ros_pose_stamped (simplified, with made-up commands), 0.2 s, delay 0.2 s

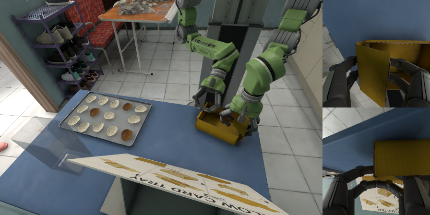R 438 -100 51, 71 -22 -67, 31 95 1, 2, tips 18 -9 129, 18 9 130, -18 5 129, -18 -6 129. L 478 31 48, 0 -1 -100, -31 -95 1, 49, tips 19 27 131, 18 -39 148, -18 -39 149, -18 23 131. Base. Camera 902 -126 555, -65 -21 -73, -26 96 -5
right_pose: {position: {x: 0.4379, y: -0.1002, z: 0.0507}, orientation: {x: 0.142, y: 0.901, z: -0.060, w: 0.405}}
right_gripper: {position: 0.0017}
right_thumb: {thumb_x: 0.0185, thumb_y: -0.0088, thumb_z: 0.1287}
right_index: {index_x: 0.0184, index_y: 0.0090, index_z: 0.1297}
right_middle: {middle_x: -0.0184, middle_y: 0.0050, middle_z: 0.1291}
right_ring: {ring_x: -0.0184, ring_y: -0.0055, ring_z: 0.1294}
left_pose: {position: {x: 0.4783, y: 0.0312, z: 0.0480}, orientation: {x: 0.987, y: -0.160, z: 0.000, w: 0.003}}
left_gripper: {position: 0.0494}
left_thumb: {thumb_x: 0.0187, thumb_y: 0.0266, thumb_z: 0.1315}
left_index: {index_x: 0.0184, index_y: -0.0388, index_z: 0.1485}
left_middle: {middle_x: -0.0184, middle_y: -0.0386, middle_z: 0.1486}
left_ring: {ring_x: -0.0184, ring_y: 0.0232, ring_z: 0.1312}
base: {forward: 0.0000, left: 0.0000, turn_left: 0.000}

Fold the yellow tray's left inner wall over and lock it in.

right_pose: {position: {x: 0.4365, y: -0.1020, z: 0.0417}, orientation: {x: 0.141, y: 0.902, z: -0.065, w: 0.402}}
right_gripper: {position: 0.0000}
right_thumb: {thumb_x: 0.0185, thumb_y: -0.0016, thumb_z: 0.1250}
right_index: {index_x: 0.0184, index_y: -0.0043, index_z: 0.1220}
right_middle: {middle_x: -0.0184, middle_y: -0.0069, middle_z: 0.1221}
right_ring: {ring_x: -0.0184, ring_y: 0.0065, ring_z: 0.1217}
left_pose: {position: {x: 0.4782, y: 0.0285, z: 0.0570}, orientation: {x: 0.985, y: -0.159, z: -0.012, w: 0.072}}
left_gripper: {position: 0.0951}
left_thumb: {thumb_x: 0.0187, thumb_y: 0.0469, thumb_z: 0.1470}
left_index: {index_x: 0.0184, index_y: -0.0634, index_z: 0.1469}
left_middle: {middle_x: -0.0184, middle_y: -0.0650, middle_z: 0.1470}
left_ring: {ring_x: -0.0184, ring_y: 0.0464, ring_z: 0.1464}
base: {forward: 0.0000, left: 0.0001, turn_left: 0.000}
